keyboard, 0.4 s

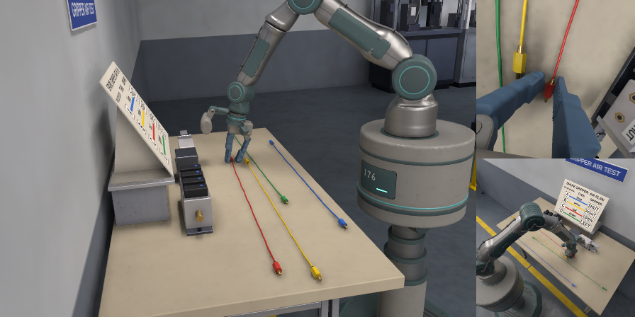R -55 542 1521, -21 98 -3, -97 -21 -15, 20. Base. Camera 554, -1 33 94, 100 4 0

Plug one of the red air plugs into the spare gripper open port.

> x20
